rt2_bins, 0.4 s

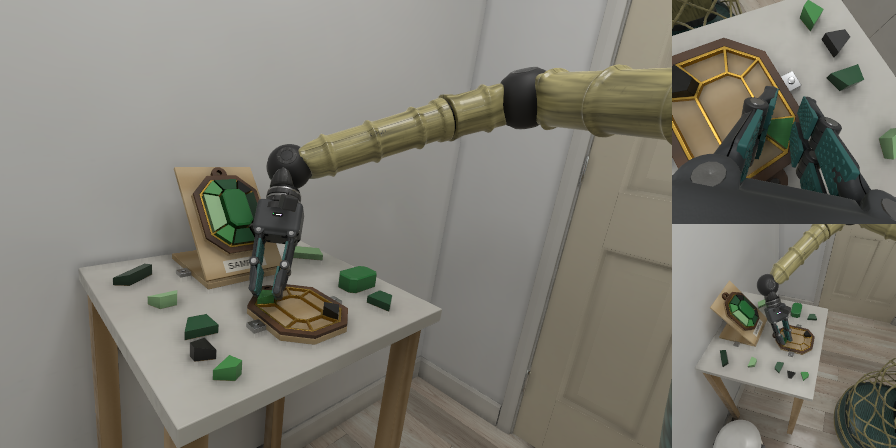R 692 4 46, -43 44 -79, 71 70 0, 25. Base. Camera 196 348 325, 69 -68 -26, -68 -73 11

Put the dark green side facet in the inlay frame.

0 128 128 130 128 128 128 164 128 128 128
